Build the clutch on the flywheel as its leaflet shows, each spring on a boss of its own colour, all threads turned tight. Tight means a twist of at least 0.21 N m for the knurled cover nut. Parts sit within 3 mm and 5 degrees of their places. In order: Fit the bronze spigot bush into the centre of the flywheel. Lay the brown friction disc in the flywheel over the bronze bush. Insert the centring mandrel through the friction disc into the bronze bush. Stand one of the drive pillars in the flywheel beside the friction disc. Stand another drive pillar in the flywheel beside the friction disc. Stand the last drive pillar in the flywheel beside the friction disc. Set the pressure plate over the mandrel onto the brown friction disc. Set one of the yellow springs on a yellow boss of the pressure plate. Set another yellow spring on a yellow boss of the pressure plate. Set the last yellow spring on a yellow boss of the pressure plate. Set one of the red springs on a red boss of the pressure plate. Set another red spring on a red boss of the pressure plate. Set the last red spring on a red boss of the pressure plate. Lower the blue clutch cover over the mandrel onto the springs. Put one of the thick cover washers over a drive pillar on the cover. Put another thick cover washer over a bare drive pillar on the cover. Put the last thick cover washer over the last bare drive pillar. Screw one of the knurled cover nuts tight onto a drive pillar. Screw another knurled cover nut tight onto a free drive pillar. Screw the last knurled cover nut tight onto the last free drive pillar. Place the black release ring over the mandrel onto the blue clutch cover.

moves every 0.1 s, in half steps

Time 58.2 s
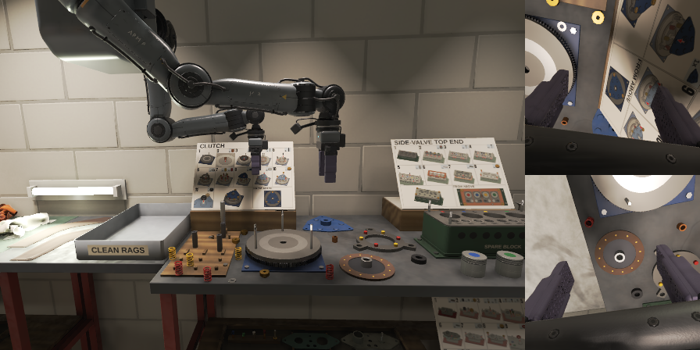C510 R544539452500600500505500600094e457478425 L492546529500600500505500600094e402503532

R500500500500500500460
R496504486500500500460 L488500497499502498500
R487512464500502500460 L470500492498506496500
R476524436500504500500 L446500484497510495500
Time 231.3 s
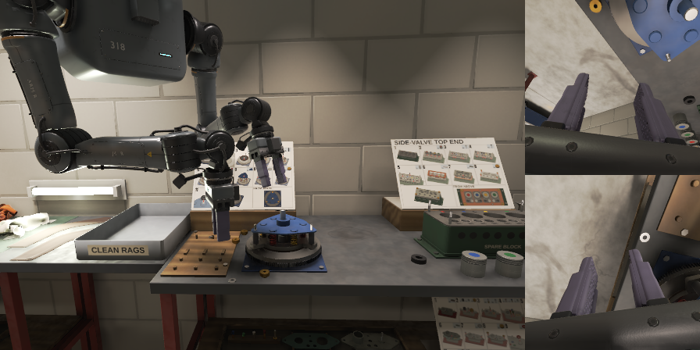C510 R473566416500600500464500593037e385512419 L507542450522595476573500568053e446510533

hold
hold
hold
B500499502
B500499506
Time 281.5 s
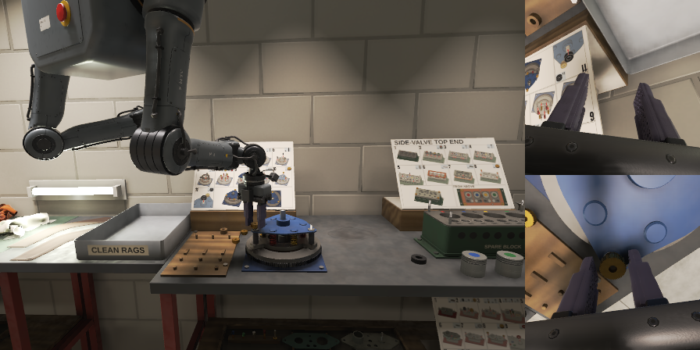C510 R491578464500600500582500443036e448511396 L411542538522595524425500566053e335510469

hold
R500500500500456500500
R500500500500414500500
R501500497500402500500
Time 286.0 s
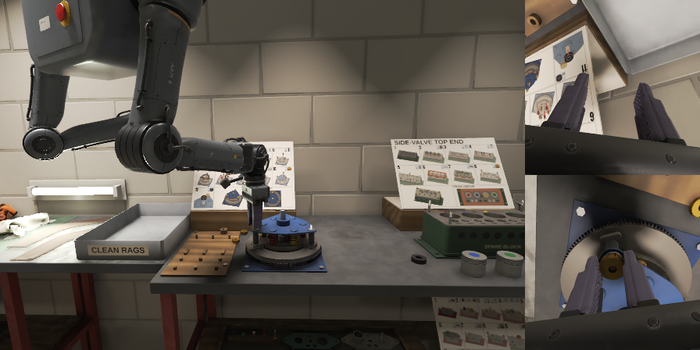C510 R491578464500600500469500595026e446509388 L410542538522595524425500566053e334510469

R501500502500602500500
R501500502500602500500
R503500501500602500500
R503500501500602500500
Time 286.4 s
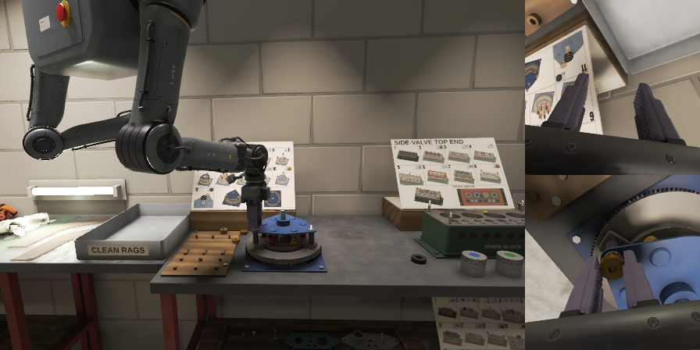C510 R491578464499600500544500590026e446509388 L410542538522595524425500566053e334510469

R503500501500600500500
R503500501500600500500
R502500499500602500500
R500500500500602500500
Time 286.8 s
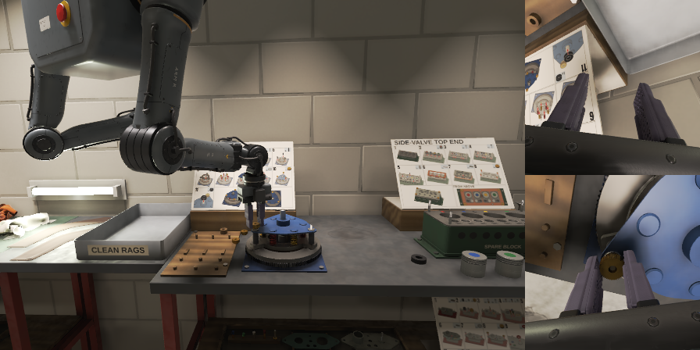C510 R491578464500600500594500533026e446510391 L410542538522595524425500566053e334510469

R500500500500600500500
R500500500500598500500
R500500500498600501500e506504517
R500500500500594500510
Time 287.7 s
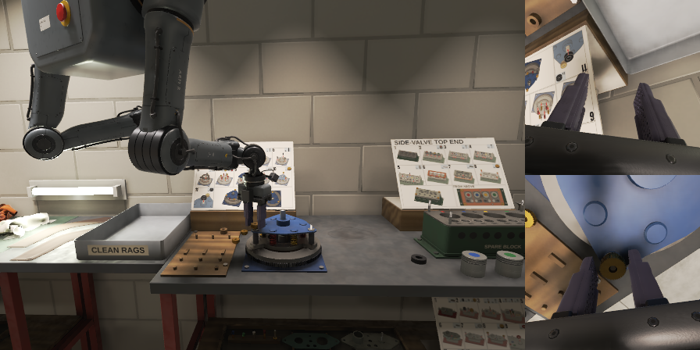C510 R492578464500600500582500443036e447511397 L411542538522595524425500566053e335510469

hold
R500500500500458500500
R500500500500414500500
R499500498500400500500
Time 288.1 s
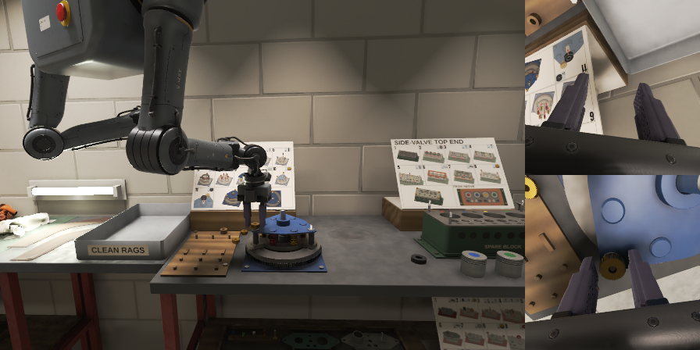C510 R492578464500600500598500482036e447511394 L411542538522595524425500566053e335510469

R500498500500400500500
R500500500500400500500
R500500500500402500500
R500500500500402500500
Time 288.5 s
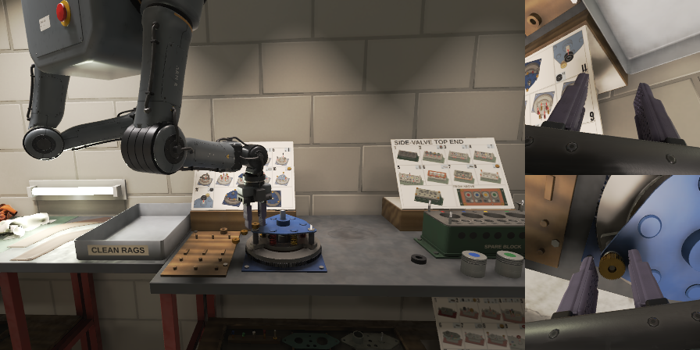C510 R491578464500600500583500556036e447510390 L411542538522595524425500566053e335510469

R500500500501400502500
R500500500501400502500
R498500501500402500500
R500500500502402499500
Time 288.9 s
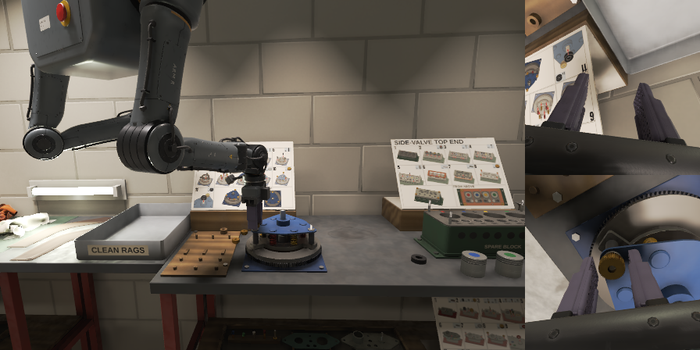C510 R491578464500600500521500598036e446509388 L411542538522595524425500566053e335510469

R500500500502400499500
R500500500500400500500
R502500499500400500500
R501498502500400500500
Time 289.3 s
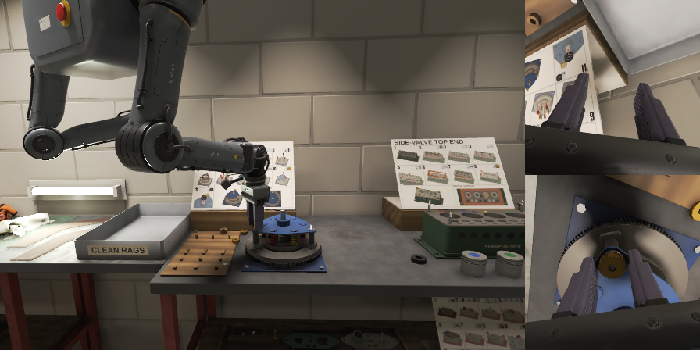C510 R492578464500600500446500584036e446509387 L411542538522595524425500566053e335510469

R498500501500402500500
R500500500500402500500
R500500500500400500500
R500500500500400500500
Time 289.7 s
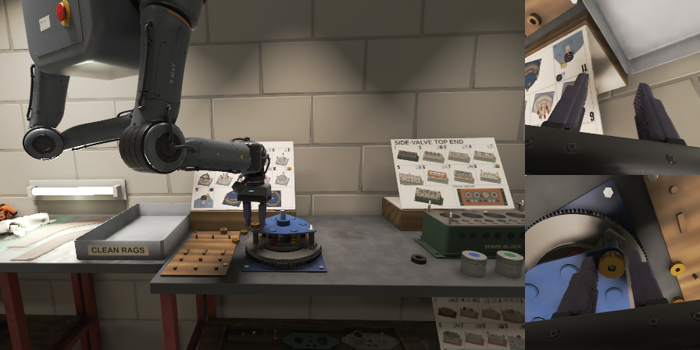C510 R491578464500600500403500523036e447509388 L411542538522595524425500566053e335510469

R500500500500402500500
R500500500498400501500
R500500500498400501500
R501500502500402500500
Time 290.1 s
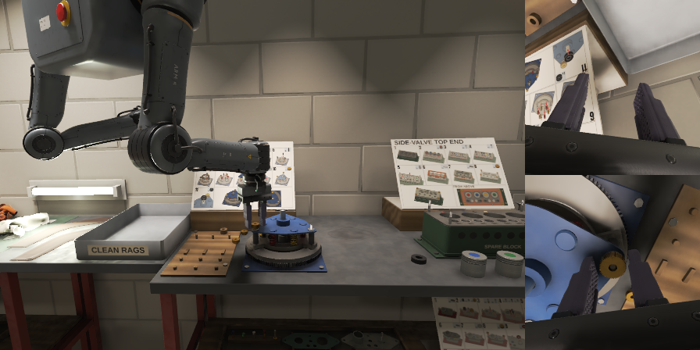C510 R491578464500600500414500449036e449510391 L411542538522595524425500566053e335510469

R500500500500408500464e524506518
R500502500500440500500
R500502500500478500500
hold
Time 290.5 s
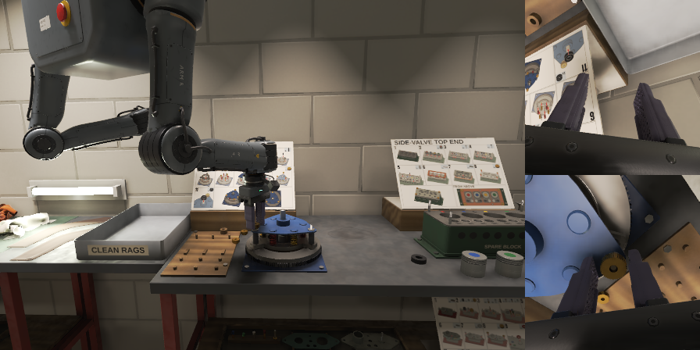C510 R491578464500600500439500421030e454511393 L411542538522595524425500566053e335510469

R498500501501500502500
R501500502
hold
hold
hold
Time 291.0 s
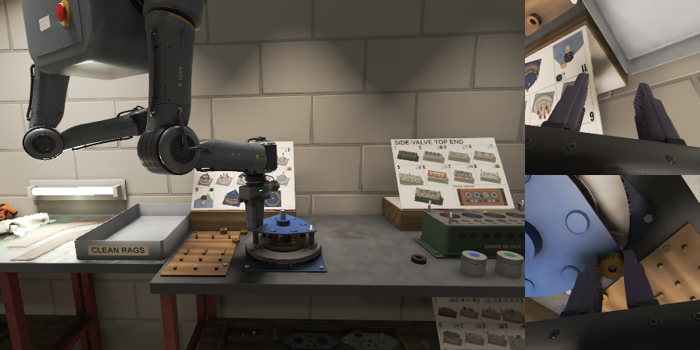C510 R491578464499600500439500421026e453511393 L411542538522595524425500566053e334510469

R501500502500544500500
R501500502500586500500
R501500502500598500500
R501500502500600500500
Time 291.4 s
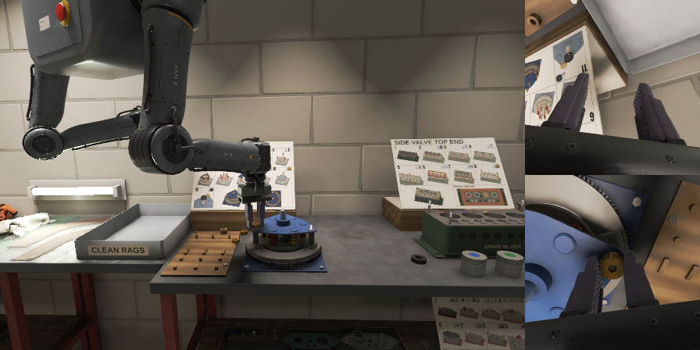C510 R491578464500600500404500470026e450510391 L410542538522595524425500566053e335510469

R501500502500600500500
R501500502500600500500
R501500502500600500500
R501500502500600500500
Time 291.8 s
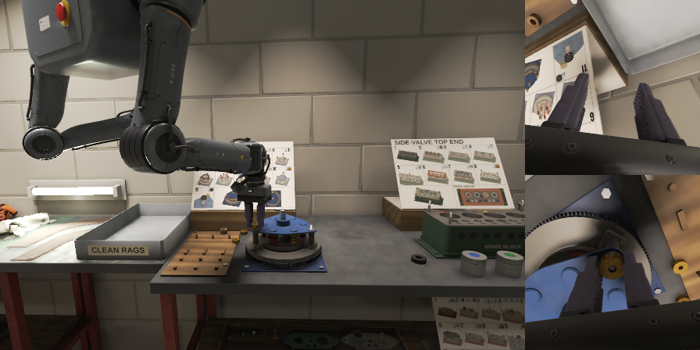C510 R491578464500600500411500546026e447510388 L410542538522595524425500566053e335510469

R501500502500600500500
R501500502500600500500
R501500502500600500500
R501500502500598500500
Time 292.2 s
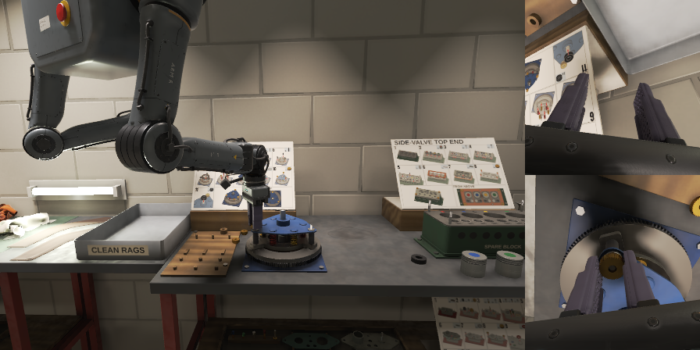C510 R491578464500600500469500595026e446509387 L411542538522595524425500566053e334510469

R501500502500598500500
R501500502500600500500
R501498502500600500500
R501498502500600500500
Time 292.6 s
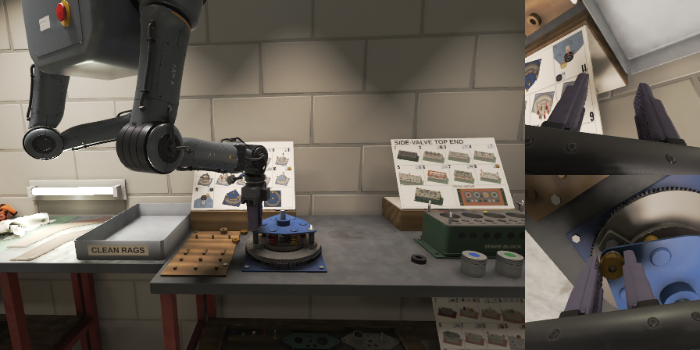C510 R491578464500600500544500590026e446509388 L410542538522595524425500566053e334510469

R501498502500600500500
R501498502500598500500
R501498502500598500500
R501498502500600500500
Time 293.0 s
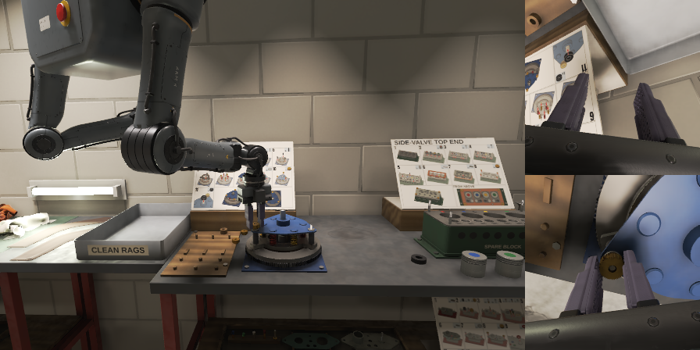C510 R491578464500600500594500534026e447510391 L411542538522595524425500566053e334510469

R501498502500600500500
R501498502500600500500e501504515
R501498502500598500500
R501498502500592500510
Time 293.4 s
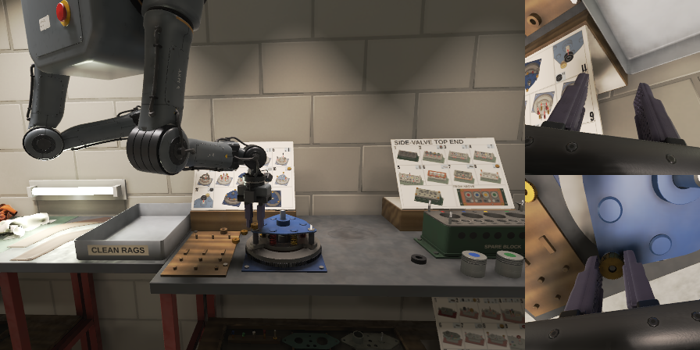C510 R491578464500600500591500460026e447511395 L411542538522595524425500566053e335510469

R501498502500560500500
R501498502500524500500
hold
hold
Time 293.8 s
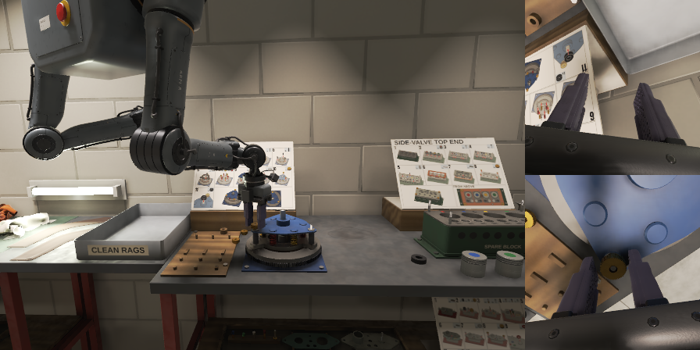C510 R492578465500600500582500443036e448511397 L411542538522595524425500566053e335510469

hold
hold
hold
hold
R499500498500456500500
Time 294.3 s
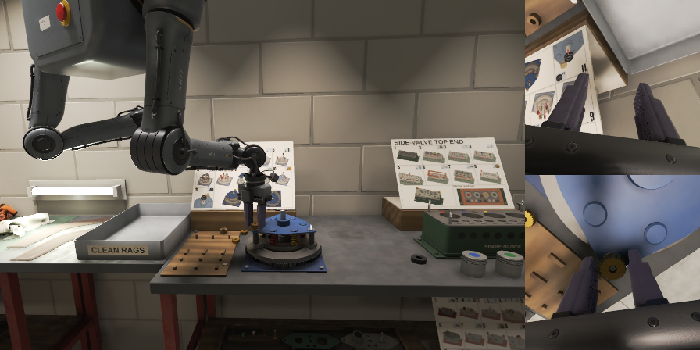C510 R492578465500600500585500447036e448511397 L411542538522595524425500566053e335510469

R500500500500410500500
R499500498500396500500
R500500500503396501500
R500500500501396502500
